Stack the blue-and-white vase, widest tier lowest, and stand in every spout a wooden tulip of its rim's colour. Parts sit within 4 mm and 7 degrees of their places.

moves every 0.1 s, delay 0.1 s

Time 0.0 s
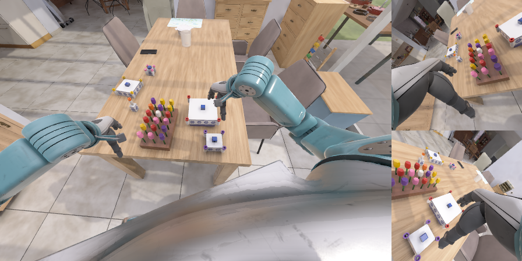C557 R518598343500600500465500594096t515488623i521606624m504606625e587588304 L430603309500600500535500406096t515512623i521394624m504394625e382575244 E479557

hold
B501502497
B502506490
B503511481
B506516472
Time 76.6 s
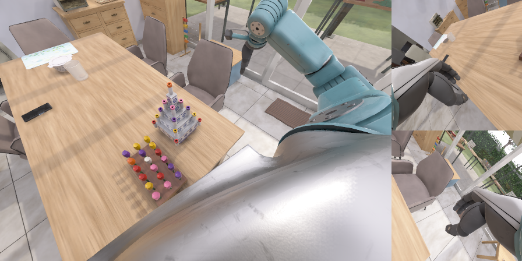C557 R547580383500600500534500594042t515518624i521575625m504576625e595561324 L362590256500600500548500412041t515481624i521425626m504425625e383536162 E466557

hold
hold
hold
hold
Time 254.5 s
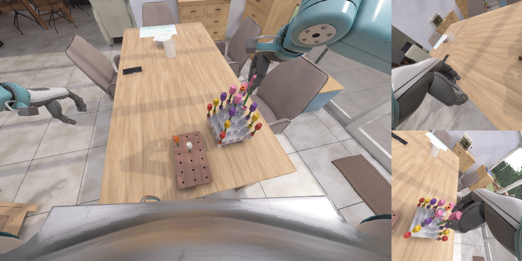C557 R544567341500600499516501599020t516529625i522563625m504564625e608536296 L394590326500600500494500400041t515481624i521425626m504425625e362536236 E498557

R516513525500514499500
R511516521501511500500
R506518515501509500500
R503516508
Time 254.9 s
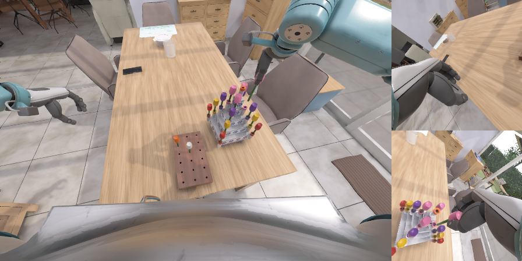C557 R551572351500600499537501593020t516529625i522563625m504564625e606539297 L394590326500600500494500400041t515481624i521425626m504425625e362536236 E498557

R501513502500502500500
R500508500
hold
hold
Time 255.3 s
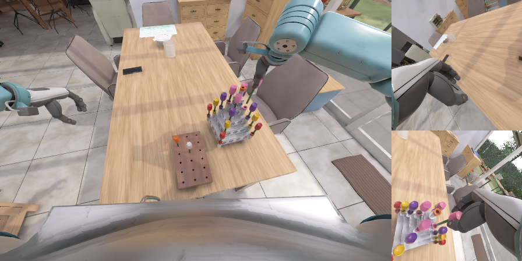C557 R552577354500600499542501591020t516529625i522563625m504564625e606541298 L394590326500600500494500400041t515481624i521425626m504425625e362536236 E498557

hold
R499504500500500499500
R498509500499500499500
R498512500
R499514500e501502499
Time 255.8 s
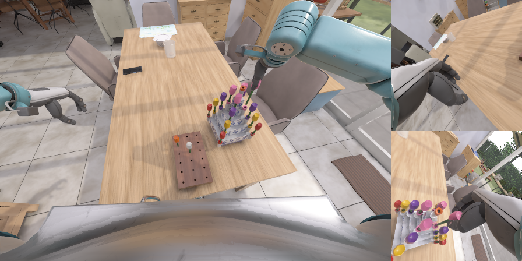C557 R551579354501600499542501591020t516529625i522563625m504564625e605542298 L394590326500600500494500400041t515481624i521425626m504425625e362536236 E498557

R500519500
R501523500
R501523500
R500519500
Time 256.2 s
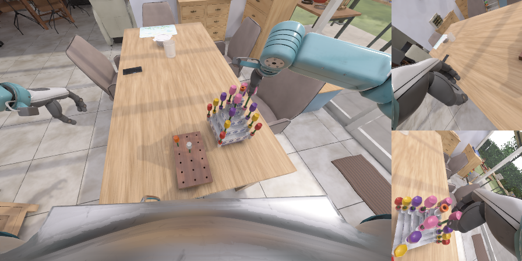C557 R551587354501600498542501591020t516529625i522563625m504564625e605545298 L394590326500600500494500400041t515481624i521425626m504425625e362536236 E498557

R500513500
R500507500
hold
hold
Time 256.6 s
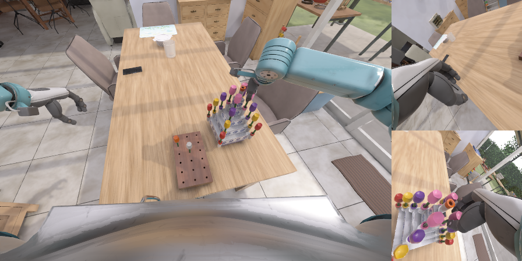C557 R551593354501600498542501591020t516529625i522563625m504564625e605548297 L394590326500600500494500400041t515481624i521425626m504425625e362536236 E498557

hold
Rt499501500i500500501m500499500
Rt500501500i500499500m500499500
R500494500t500499500i500501500m500501500
R499488500t500499500i500501500m500501500
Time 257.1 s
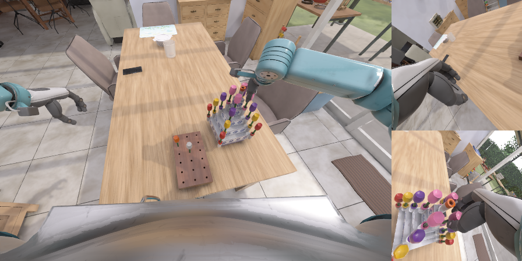C557 R551593354501600498542501591022t516527625i522564625m504564626e605548297 L394590326500600500494500400041t515481624i521425626m504425625e362536236 E498557

R499480500t500498500i500503500m500502500
R498475499t500498500i500503500m500503500
R492475496500498500500t500493500i500508500m500508500
R483479492499496500500t499494499i499506500
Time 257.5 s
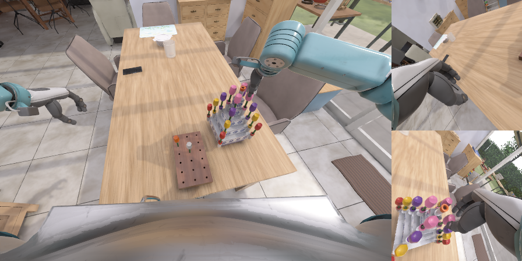C557 R550584353500600498542501591027t516525625i522567625m504567626e605545298 L394590326500600500494500400041t515481624i521425626m504425625e362536236 E498557

R470484488500495500500e483490513
R459491485500493500500
R452500484500491500500i500501500
R449509484500490500500
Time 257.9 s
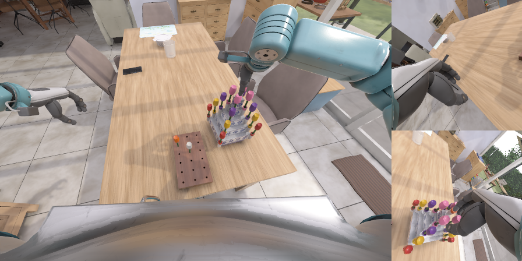C557 R536579348501600498533501594038t515520624i521572625m504574626e599541303 L394590326500600500494500400041t515481624i521425626m504425625e362536236 E498557

R450516485500488500500
R451521486500487501500e468508513
R453526487500487501500
R455529489500487501500
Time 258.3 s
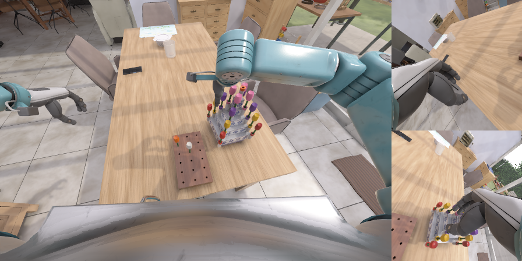C557 R515586341501600499516501599038t515520624i521573625m504574626e585544310 L394590326500600500494500400041t515481624i521425626m504425625e362536236 E498557

R457532489500487500500
R459535489501487500500
R461537490501488501500
R462539490500488501500e475518499
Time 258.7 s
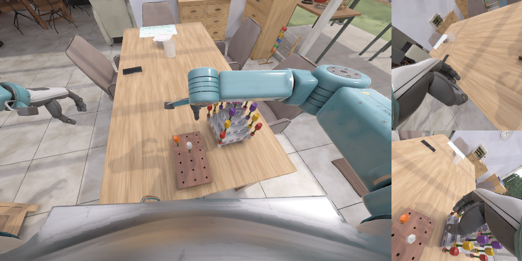C557 R496600336501600499497501600039t515520624i521573625m504574626e572552312 L394590326500600500494500400041t515481624i521425626m504425625e362536236 E498557

R464540490500489501500e475518498
R467541491500490501500e476520496
R471539492500491501500
R476535493501493501500
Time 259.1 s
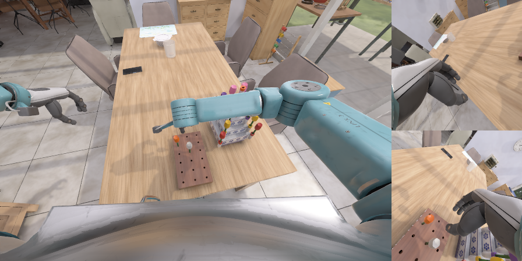C557 R481618332501600499481501598039t515520624i521573625m504574626e560561311 L394590326500600500494500400041t515481624i521425626m504425625e362536236 E498557

R483529494501495501500
R488523496500497500500
R493516498500498500500
R497511499
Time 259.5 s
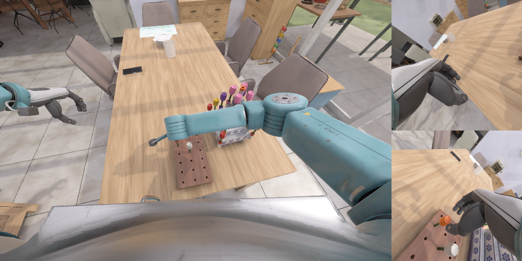C557 R474630330501600500474501597039t515520624i521573625m504574626e553568308 L394590326500600500494500400041t515481624i521425626m504425625e362536236 E498557

R499506500
R500503500
hold
hold
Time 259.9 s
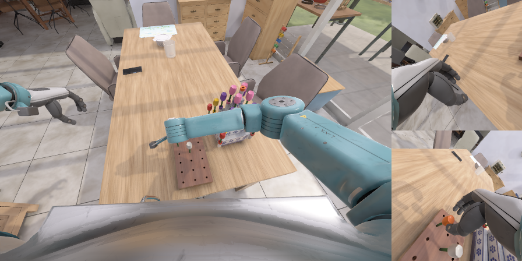C557 R473632330501600500474500596039t515520624i521573625m504574626e552570308 L394590326500600500494500400041t515481624i521425626m504425625e362536236 E498557

hold
R500505500
R500511500500500501500e499502499
R500516500
R501517500
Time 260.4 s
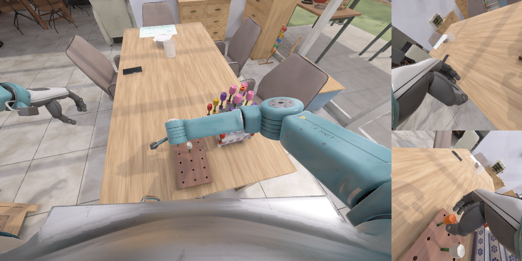C557 R473634330500600500474500596039t515520624i521573625m504574626e552570307 L394590326500600500494500400041t515481624i521425626m504425625e362536236 E498557

R500515499
R500510500
R500505500
hold
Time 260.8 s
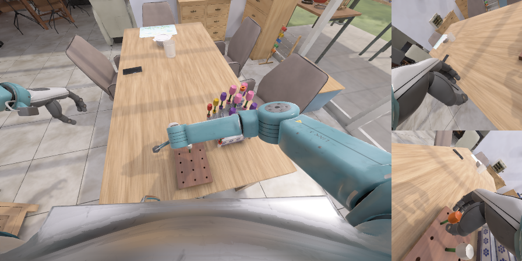C557 R473640330500600500474500596039t515520624i521573625m504574626e552573306 L394590326500600500494500400041t515481624i521425626m504425625e362536236 E498557

hold
hold
Rt501510500i500491500m500490499
hold
Ri500492500
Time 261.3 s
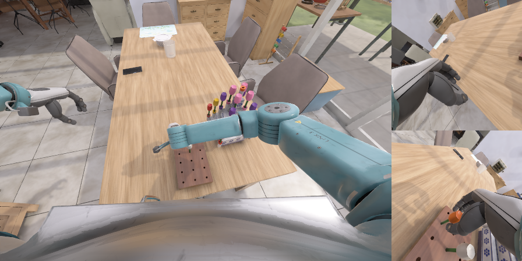C557 R473641330500600500474500596030t516524624i521569625m504569625e552573306 L394590326500600500494500400041t515481624i521425626m504425625e362536236 E498557

Ri500496500m500497500
Rt500505500i500496500m500497500
Rt500508500i499494500m500496501
Rt500510499i499493499m501495500
Rt500512498i499492498m501494499
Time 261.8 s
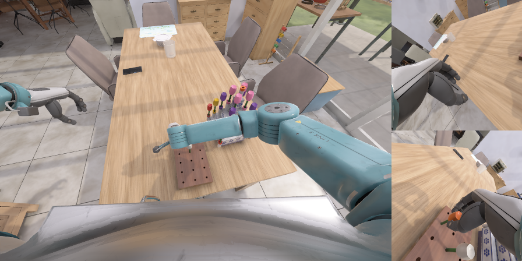C557 R473641330500600500474500596022t516528625i521564626m504564626e552573306 L394590326500600500494500400041t515481624i521425626m504425625e362536236 E498557

Rt500514497i499492497m501494498
Rt500515495i500494497m500494496
hold
hold
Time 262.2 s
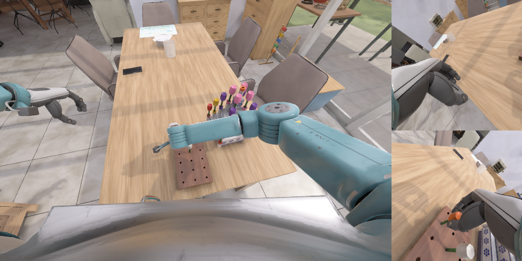C557 R473641330500600500474500596020t516528625i521564625m504564626e552573306 L394590326500600500494500400041t515481624i521425626m504425625e362536236 E498557

R500495500
R500487500
R500477501
R500469501
